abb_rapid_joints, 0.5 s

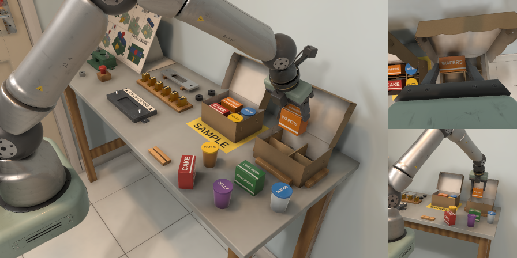R joints 32 35 7 86 18 33 -40, 664 -267 154, 50 0 -87, 0 -100 0, 66. Torso joints 462. Base. Camera 11 -663 610, 50 64 -59, 79 -62 0
MoveAbsJ [32.1,35.4,6.7,85.8,17.6,33.2,-40.0], vmax, fine, tool0;
g_MoveTo 65.7;
Set_torso [461.5];
Set_base [0.0,0.0,0.0];

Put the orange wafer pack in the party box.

MoveAbsJ [33.5,36.8,8.3,87.3,18.6,30.1,-42.5], vmax, fine, tool0;
g_MoveTo 63.6;
Set_base [-0.2,0.0,0.0];
